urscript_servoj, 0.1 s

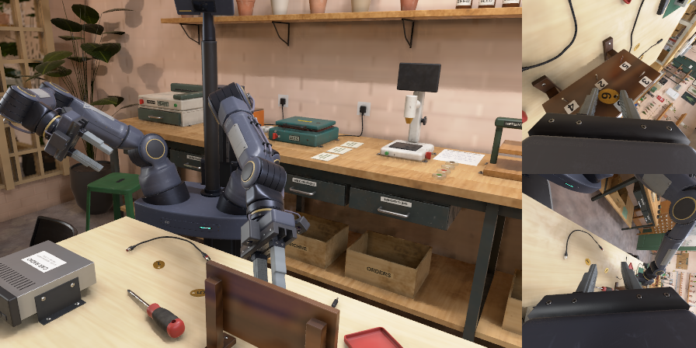R joints 31 44 65 73 -2 83 18, 482 -71 245, -23 79 -57, -6 57 82, 44. L joints -15 54 -59 65 55 22 -95, 741 425 133, 75 28 -60, 33 64 70, 39. Torso joints 483. Camera 1319 574 516, -92 -27 -30, -28 96 1
servoj([0.5394, 0.7598, 1.1300, 1.2804, -0.0415, 1.4436, 0.3166]) # right
rq_move(154) # right
servoj([-0.2667, 0.9346, -1.0371, 1.1330, 0.9682, 0.3787, -1.6603]) # left
rq_move(164) # left
set_torso([0.483])

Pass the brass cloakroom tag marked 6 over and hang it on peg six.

servoj([-0.2653, 0.9421, -1.0395, 1.1244, 0.9665, 0.3818, -1.6525]) # left
rq_move(170) # left
